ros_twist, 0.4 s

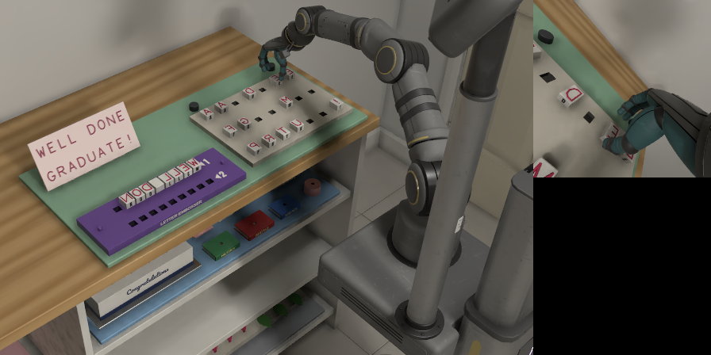R 673 -139 63, 0 0 -100, 100 3 0, 43, tips 13 12 104, 18 67 105, 3 67 106. Base. Camera -519 987 1146, 55 -51 -66, -66 -75 3

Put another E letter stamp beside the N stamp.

twist: {linear: {x: -0.001, y: -0.005, z: 0.000}, angular: {x: 0.00, y: 0.00, z: 0.00}}
gripper: {position: 0.043}
thumb: {thumb_x: 0.000, thumb_y: 0.000, thumb_z: 0.000}
index: {index_x: 0.000, index_y: 0.000, index_z: 0.000}
middle: {middle_x: 0.000, middle_y: 0.000, middle_z: 0.000}
cmd_vel: {linear: {x: 0.000, y: 0.000}, angular: {z: 0.000}}
